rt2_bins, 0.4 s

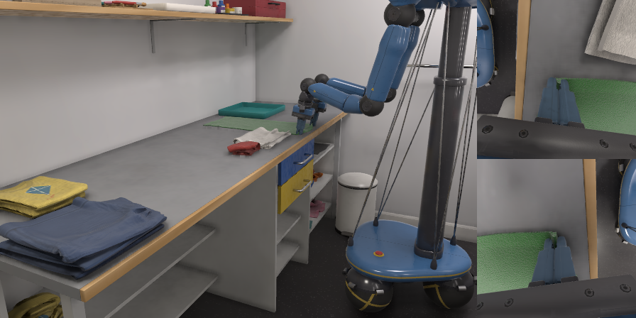R 498 -97 814, 17 0 -99, -99 0 -17, 4. L 499 111 814, 16 0 -99, 99 0 16, 4. Base. Camera -141 1975 1273, 44 -85 -29, -89 -46 -2

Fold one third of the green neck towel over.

0 117 127 153 128 116 128 252 115 129 153 128 117 128 249 128 128 128
